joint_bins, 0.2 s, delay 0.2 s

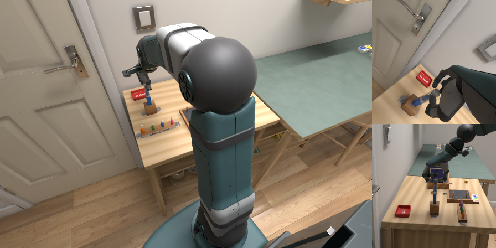R joints 6 11 104 28 0, 610 -46 963, 0 0 -100, 99 -11 0, 10, tips 14 30 106, 22 65 108, 6 44 71. Torso joints 474. Camera 7 132 1424, 56 -35 -75, -53 -85 0

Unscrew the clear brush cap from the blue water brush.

128 128 128 128 128 0 129 136 125 130 120 126 128 128 128 128
